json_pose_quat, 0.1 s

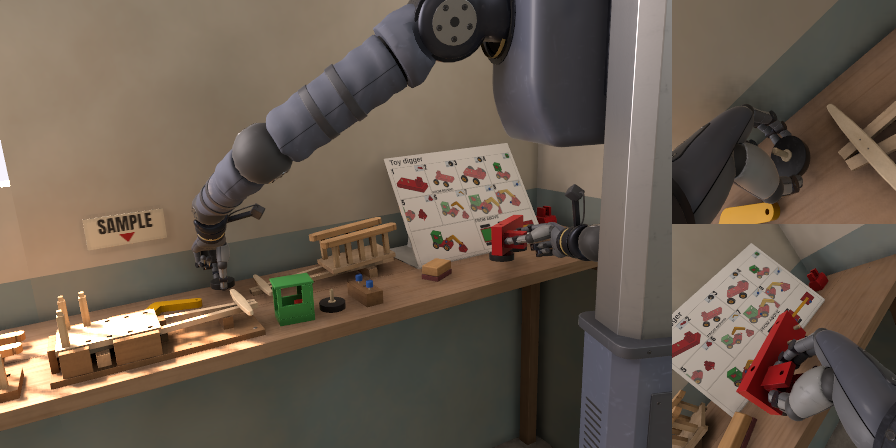R 403 -23 94, 61 75 -26, 77 -64 -3, 24, tips 15 26 124, 24 65 125, 6 65 125, -10 43 56, -22 42 51. L 464 650 36, 0 0 -100, -97 -25 0, 47, tips 15 -16 124, 24 -78 125, 7 -78 125, -10 -41 62, -21 -39 56. Base. Camera -732 455 443, 97 -6 -24, -8 -99 -7
{"right": {"position": [0.403, -0.023, 0.094], "rotation": [0.270, -0.723, -0.327, -0.546], "gripper": 0.024, "thumb": [0.015, 0.026, 0.124], "index": [0.024, 0.065, 0.125], "middle": [0.006, 0.065, 0.125], "ring": [-0.010, 0.043, 0.056], "little": [-0.022, 0.042, 0.051]}, "left": {"position": [0.464, 0.650, 0.036], "rotation": [0.002, 0.791, -0.611, 0.001], "gripper": 0.047, "thumb": [0.015, -0.016, 0.124], "index": [0.024, -0.078, 0.125], "middle": [0.007, -0.078, 0.125], "ring": [-0.010, -0.041, 0.062], "little": [-0.021, -0.039, 0.056]}, "base": [0.000, 0.000, 0.000]}

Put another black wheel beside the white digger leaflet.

{"right": {"position": [0.403, -0.024, 0.094], "rotation": [0.271, -0.722, -0.326, -0.546], "gripper": 0.008, "thumb": [0.017, 0.063, 0.109], "index": [0.021, 0.047, 0.119], "middle": [0.005, 0.048, 0.118], "little": [-0.021, 0.042, 0.051]}, "left": {"position": [0.466, 0.624, 0.076], "rotation": [0.015, 0.772, -0.635, -0.003], "gripper": 0.032, "thumb": [0.018, -0.046, 0.117], "index": [0.022, -0.060, 0.122], "middle": [0.006, -0.062, 0.121], "ring": [-0.010, -0.041, 0.059], "little": [-0.020, -0.040, 0.054]}}
